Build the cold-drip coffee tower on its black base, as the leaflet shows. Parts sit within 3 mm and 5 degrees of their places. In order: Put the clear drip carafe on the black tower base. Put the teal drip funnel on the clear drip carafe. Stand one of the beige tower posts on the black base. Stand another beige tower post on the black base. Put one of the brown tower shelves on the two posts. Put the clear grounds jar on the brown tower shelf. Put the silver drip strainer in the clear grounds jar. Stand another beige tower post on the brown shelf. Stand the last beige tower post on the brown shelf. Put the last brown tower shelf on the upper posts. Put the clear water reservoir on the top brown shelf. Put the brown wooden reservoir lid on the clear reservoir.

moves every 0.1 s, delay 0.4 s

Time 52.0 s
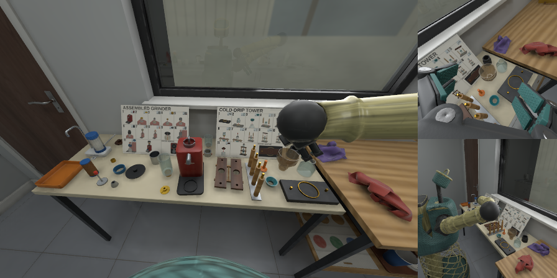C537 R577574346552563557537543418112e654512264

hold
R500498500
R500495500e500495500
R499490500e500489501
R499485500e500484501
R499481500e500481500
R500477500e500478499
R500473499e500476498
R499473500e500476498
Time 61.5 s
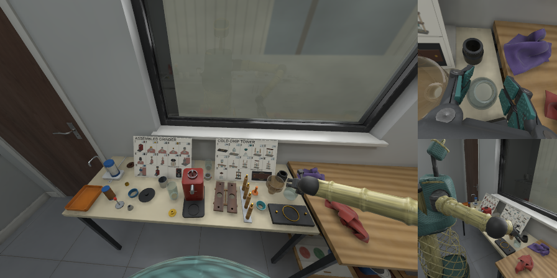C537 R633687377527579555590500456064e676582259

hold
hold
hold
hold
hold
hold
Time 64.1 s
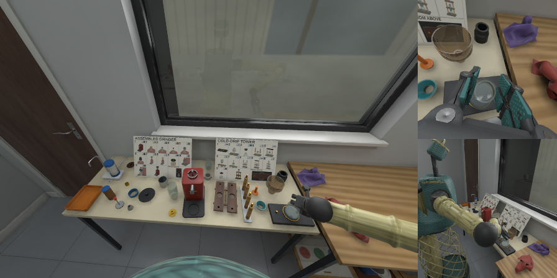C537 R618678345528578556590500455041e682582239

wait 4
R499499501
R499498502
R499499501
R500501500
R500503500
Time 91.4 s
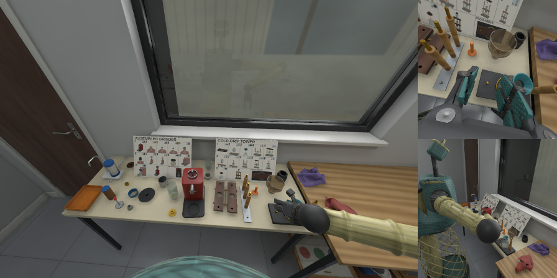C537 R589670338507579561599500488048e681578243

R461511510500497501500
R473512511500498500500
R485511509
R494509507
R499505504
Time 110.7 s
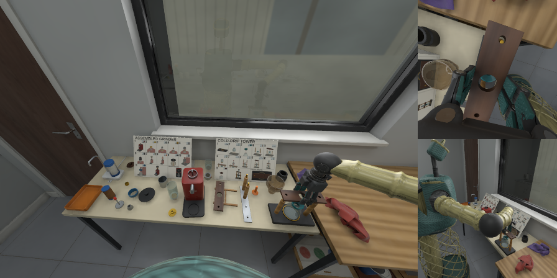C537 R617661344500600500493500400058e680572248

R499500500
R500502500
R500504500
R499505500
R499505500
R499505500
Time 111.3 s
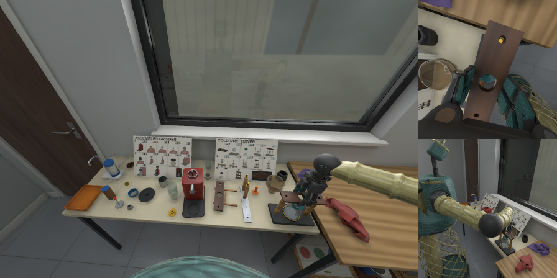C537 R616662344500600500493500400058e680572247

R500505500
R500505500
R499505500
R499505500
R499505500
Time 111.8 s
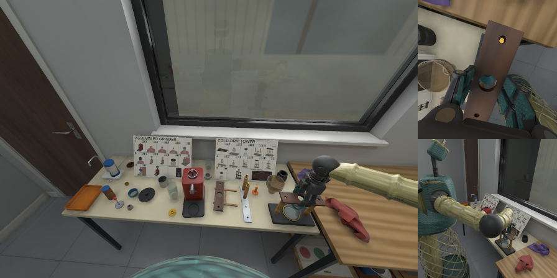C537 R616665344500600500493500400058e680573248

R500505500
R500505500
R499505500
R499505499
R499505499
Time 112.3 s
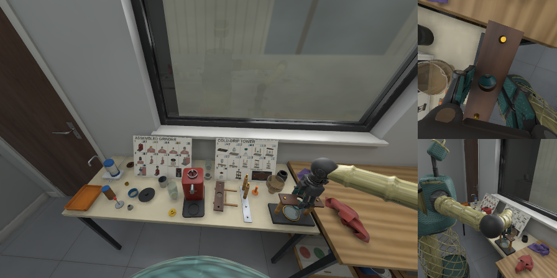C537 R616668344500600500493500400058e679574249

R499499500
hold
R500500500
hold
hold
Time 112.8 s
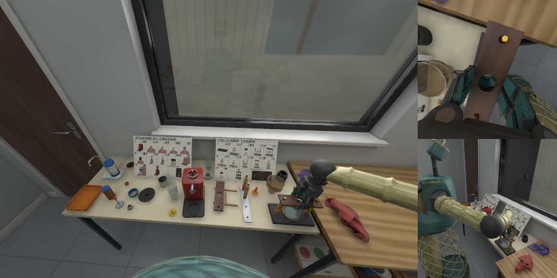C537 R617670344500600500493500400058e680575249

hold
R500500500500500500513
hold
hold
R499499500
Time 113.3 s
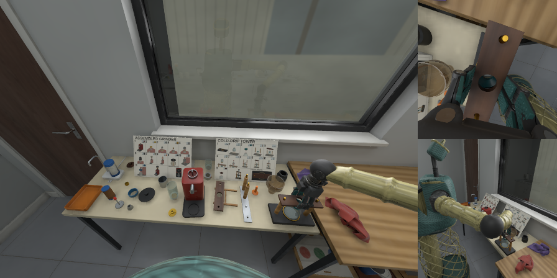C537 R616670344500600500493500400058e679575249

hold
hold
R499490499
R499480500
R498474502501498499500
R497475503501495498500
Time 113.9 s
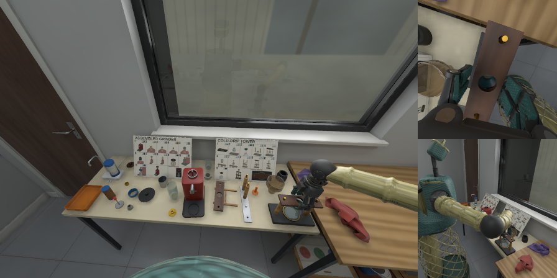C537 R616670344500600500493500400071e679575249

R495480505502493497500
R494488507503491496500
R494493507503491496500
R494495507503492496500
R492494508504489495500
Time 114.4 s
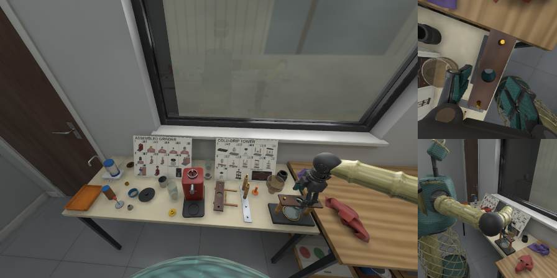C537 R616659345502600502498502400071e680571248

R491492510505486493500e496498511
R490492511505484493500
R489492512505484493500
R489492513506484492500
R489492512506484492500
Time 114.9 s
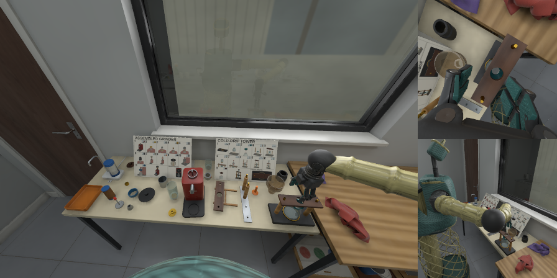C537 R612655349509599510517508402071e678568251

R489492512506484493500
R489492512505484493500
R489493512505484493500
R489493513506483493500
R489492513506483493500
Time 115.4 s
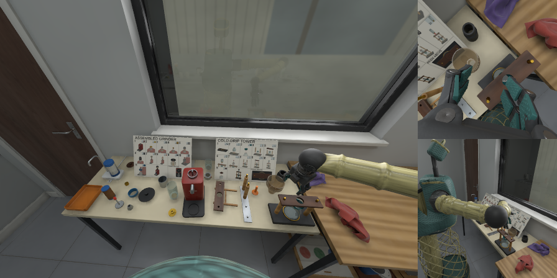C537 R607651355518595524547513413071e676565257

R488491512506484492500
R488492512506484492500e498499506
R488493512506484493500
R489493512506484493500
R489492512506484493500
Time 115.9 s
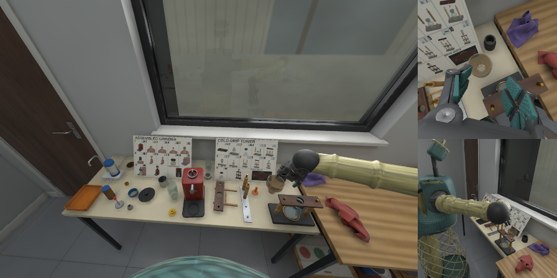C537 R601647362521590539573512433071e674562262

R489492512505484493500
R489493511505485493500
R491494509505487495500
R493495508504490496500
R494495507502494498500
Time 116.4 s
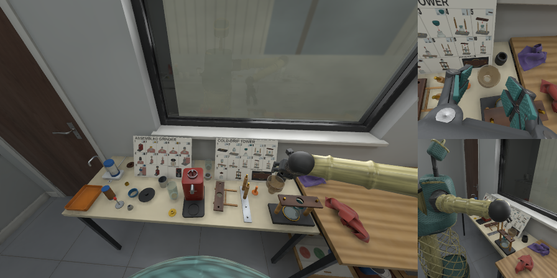C537 R595643369519582554591506459071e673561265

R493495507501498499500
hold
R498499501
hold
hold
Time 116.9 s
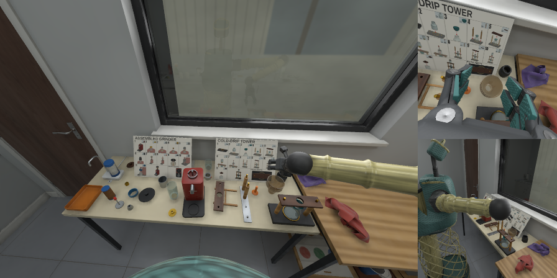C537 R591640374514577562597500477071e672559266

hold
B500500503
B500500509
B500500516
B500500523
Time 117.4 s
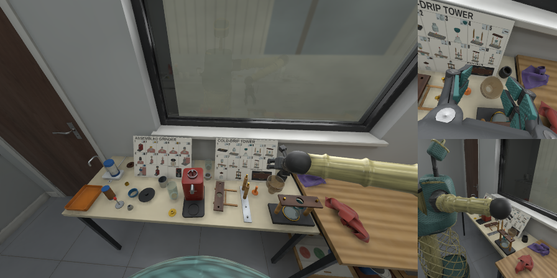C537 R590640375515577562597500477071e671559268

R498500501500499500500 B500500530
B500500536
B500500541
B500500547
R499500501 B500500553
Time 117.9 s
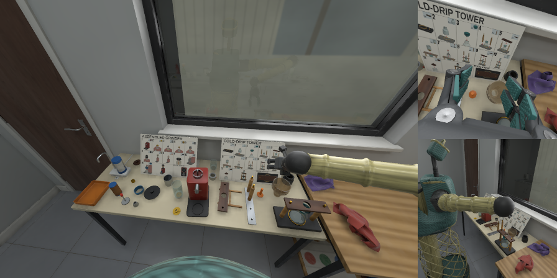C537 R590640375514577563597500477071e672559266

B500500558
B500500563
R498499500 B500500567
B500500571
B500500575
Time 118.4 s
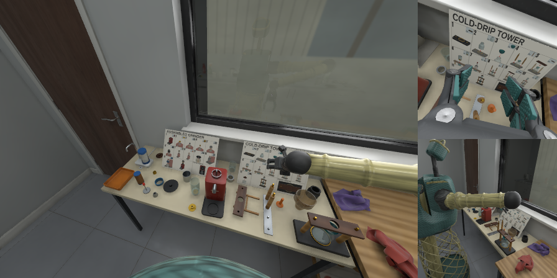C537 R590640375514577563598500478071e672559264

B500500578
B500500581
B500500582
B500500584
B500500584
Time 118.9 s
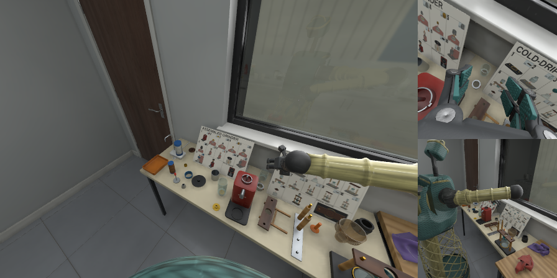C537 R590640375514577563597500478071e671559268

B500500585
B500500585
B500500584
B500500582
B500500581
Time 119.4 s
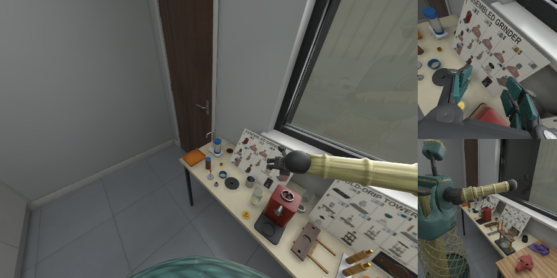C537 R590640375514577563597500478071e673559262

B500500579
B500500576
B500500573
B500500569
B500500565
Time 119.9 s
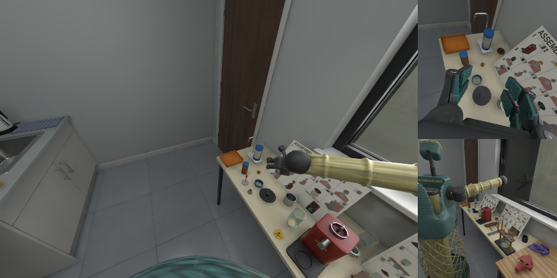C537 R590640375514577563597500478071e672559263

B500500560
B500500555
B500500550
R500500499 B500500544
B500500538
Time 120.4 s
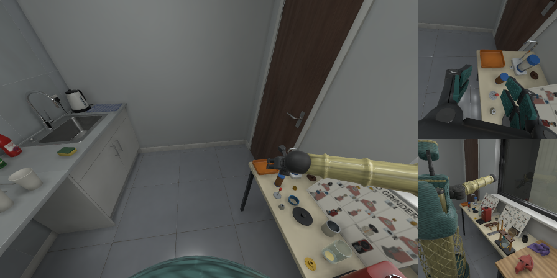C537 R590640375514577563597500478071e672559264

B500500532
R500499500 B500500526
B500500519
R501499499 B500500512
hold
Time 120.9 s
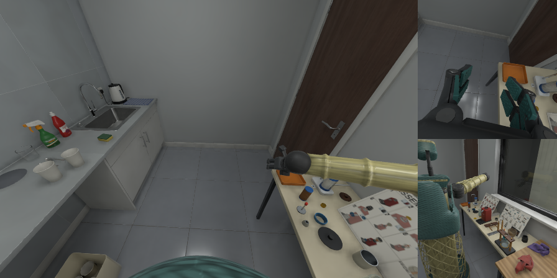C537 R590640375514577563597500478071e672559266

B504500501
B511500500
B520500500
B529500500
B538500499
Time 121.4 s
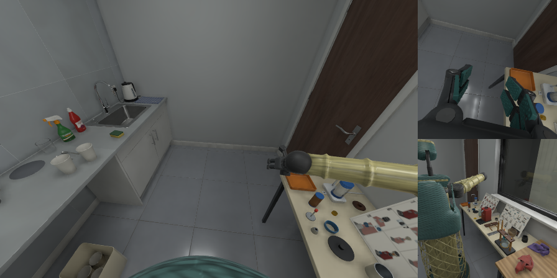C537 R590640375514577563597500478071e671559268

B545500499
R500501501 B551500500
B557500500
B562500500
B565500501
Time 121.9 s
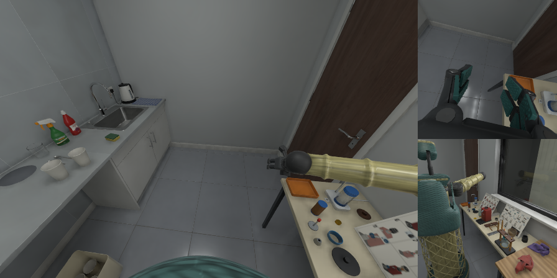C537 R590640375514577563597500478071e671559268

B566500501
B565500500
B564500500
B561500500
B557500500
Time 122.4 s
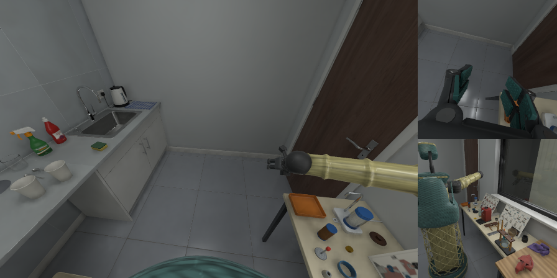C537 R590640375514577563597500478071e670559264

B551500501
B545500501
B537500500
B529500500
B520500500
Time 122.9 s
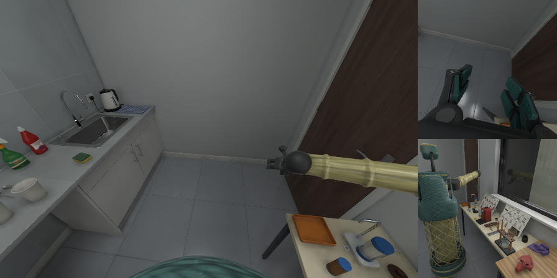C537 R590640374514577563597500478071e670559264

B510500500
B502500499
B500500495
B500500488
B499500482
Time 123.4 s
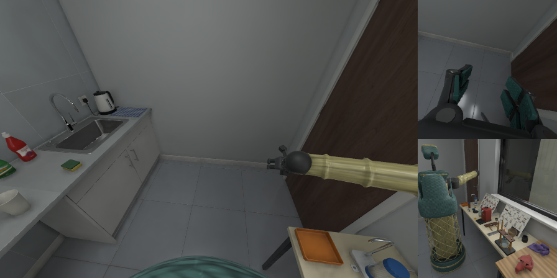C537 R590640374514577562597500478071e671559266

B499500477
R500499498 B499500471
R500499499 B500500465
R500499500500501500500 B500500460
R501500500 B500500455
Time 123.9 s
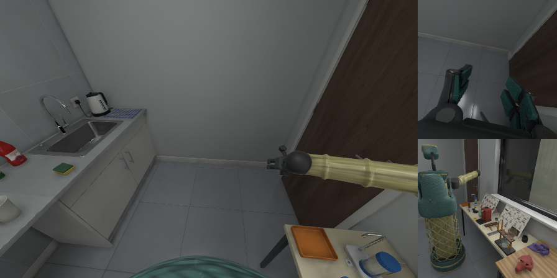C537 R590640374514577563597500478071e671559268

B500500450
B500500445
B500500440
B500500437
B500500433
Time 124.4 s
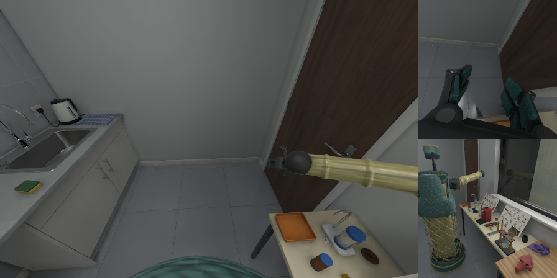C537 R591640374515577562597500477071e670559270

B500500429
R500499499 B500500426
B500500423
B500500421
B500500419
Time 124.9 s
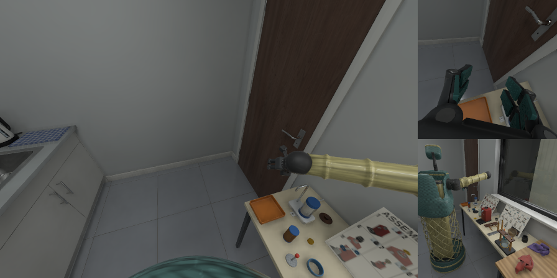C537 R591640374515577562597500477071e670559272

B500500417
B500500415
R500500499 B500500415
B500500415
B500500414
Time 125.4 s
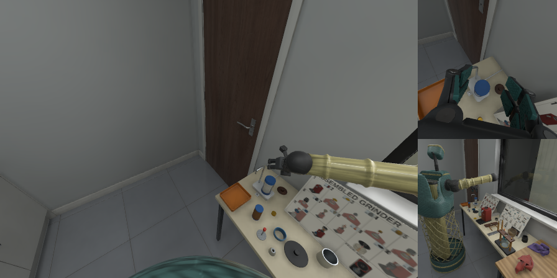C537 R591640374514577563597500477071e670559272

B500500414
R499499500 B500500415
B500500417
B500500418
B500500420
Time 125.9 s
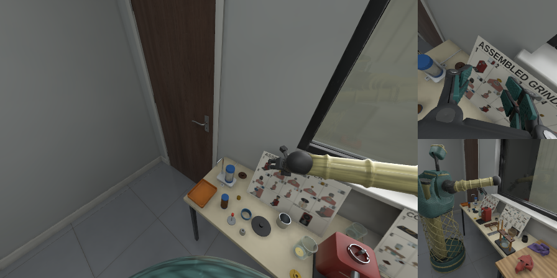C537 R591640374514577563597500477071e670559272

B500500422
B500500425
B500500428
B500500431
B500500435
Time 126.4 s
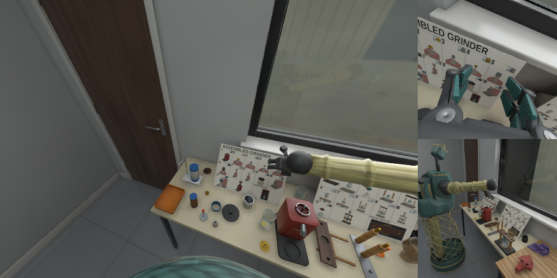C537 R591640374514577563597501477071e670559272

R498500500 B500500439
B500500444
B500500448
B500500453
B500500458
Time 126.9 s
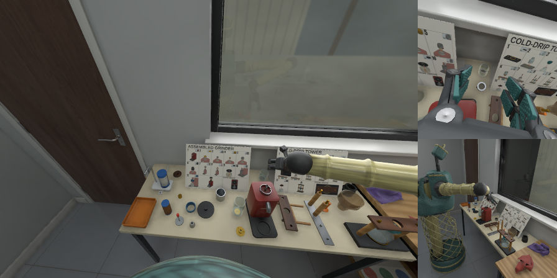C537 R591640374514577563597501477071e670559271

R499499501 B500500463
B500500469
B500500474
R498500500 B500500480
B500500486
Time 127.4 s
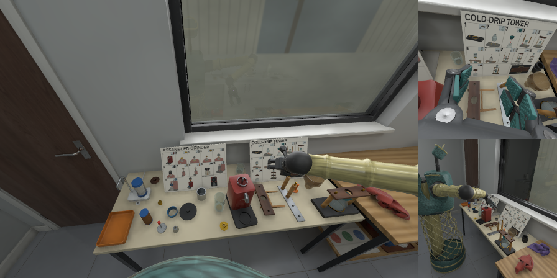C537 R591640374514577563597501477071e671559270

R498500501 B500500492
hold
hold
R494501504
R488503509500501500500
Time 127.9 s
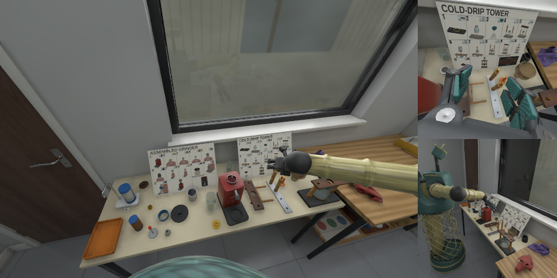C537 R591640374514577563597501477071e671559268

R478507516499503500500
R468512523499504500500
R462515527499505500500
R461516528499505500500
R461516528500505500500
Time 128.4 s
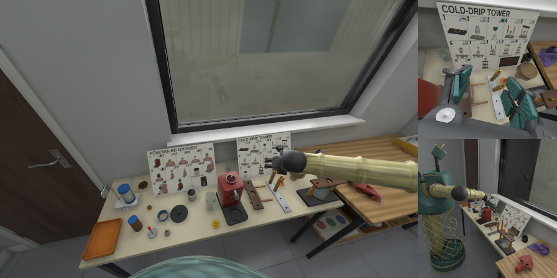C537 R587641377515577562597501476071e669558271

R461516528500504500500e464513546
R461518528499504501500
R462519528499505501500
R463521527500505500500
R464524526500505500500
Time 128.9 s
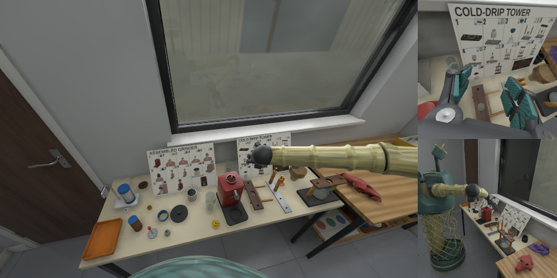C537 R567649392521578559594500467071e653560298

R466528524500505500500
R469532522499504500500
R473534519499504500500
R478534517500504501500
R485531514
